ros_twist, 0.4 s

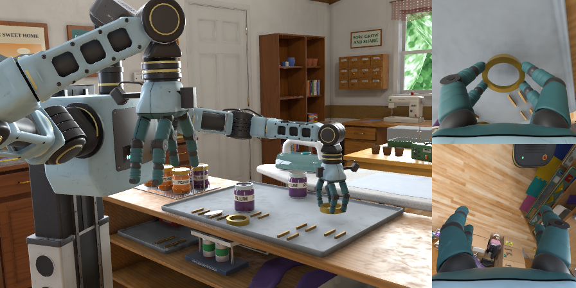R 368 -330 315, 0 0 -100, 0 100 0, 112, tips 19 -66 131, 19 66 131, -19 66 131, -19 -66 131. L 543 403 56, 0 0 -100, 57 -82 0, 54, tips 20 34 130, 19 -36 131, -19 -36 131, -19 35 131. Base. Camera 686 -939 445, -35 92 -14, 94 35 -4

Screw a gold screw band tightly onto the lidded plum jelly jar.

right_twist: {linear: {x: 0.000, y: 0.000, z: 0.000}, angular: {x: 0.00, y: 0.00, z: 0.00}}
right_gripper: {position: 0.112}
right_thumb: {thumb_x: 0.000, thumb_y: 0.000, thumb_z: 0.000}
right_index: {index_x: 0.000, index_y: 0.000, index_z: 0.000}
right_middle: {middle_x: 0.000, middle_y: 0.000, middle_z: 0.000}
right_ring: {ring_x: 0.000, ring_y: 0.000, ring_z: 0.000}
left_twist: {linear: {x: -0.076, y: 0.125, z: 0.213}, angular: {x: 0.00, y: 0.00, z: 0.78}}
left_gripper: {position: 0.040}
left_thumb: {thumb_x: 0.000, thumb_y: 0.000, thumb_z: 0.000}
left_index: {index_x: 0.000, index_y: 0.000, index_z: 0.000}
left_middle: {middle_x: 0.000, middle_y: 0.000, middle_z: 0.000}
left_ring: {ring_x: 0.000, ring_y: 0.000, ring_z: 0.000}
cmd_vel: {linear: {x: 0.000, y: 0.000}, angular: {z: 0.000}}
